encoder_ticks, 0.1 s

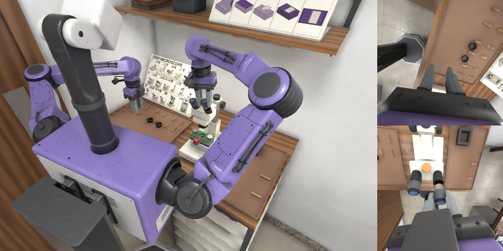R joints 146 27 58 100 -14 -108 86, 446 -114 350, 4 -13 -99, 8 -99 13, 29. L joints 118 59 71 114 -40 -109 -2, 450 230 221, -1 0 -100, 100 0 -1, 30. Torso joints 829. Base. Camera -203 -354 812, 69 33 -64, 43 -90 0
3711,2352,2708,3181,1894,818,3028,29,3388,2718,2859,3350,1597,809,2026,30,829,0,0,2048

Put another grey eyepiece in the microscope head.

3707,2349,2708,3181,1885,826,3026,19,3388,2720,2859,3351,1597,809,2025,30,829,0,0,2048
